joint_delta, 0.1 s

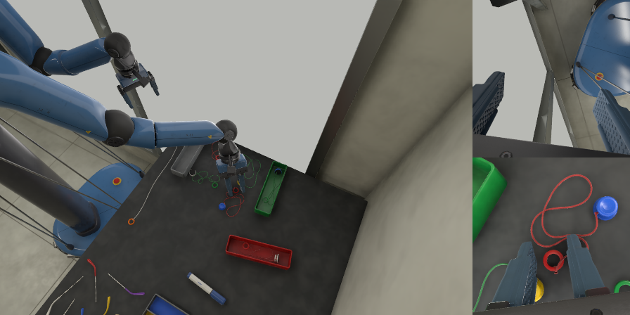R joints 14 27 48 -32 -76 -84, 537 -445 818, -10 -51 -86, -98 20 0, 34. L joints -37 3 111 0 -110 132, 383 -11 949, 5 -5 -100, -99 -9 -5, 94. Torso joints 770. Camera 340 -829 1750, 24 46 -86, 88 -47 -1

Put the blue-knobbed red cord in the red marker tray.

R500498502500500500478
